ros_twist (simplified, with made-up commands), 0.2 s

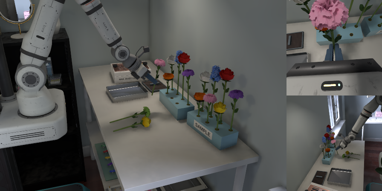R 590 17 157, 71 3 -70, 4 -100 0, 4. Camera 207 -1132 660, 25 87 -43, 96 -28 -1

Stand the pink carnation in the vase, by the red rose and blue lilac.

twist: {linear: {x: 0.139, y: -0.045, z: 0.002}, angular: {x: 0.04, y: -0.65, z: -0.01}}
gripper: {position: 0.000}
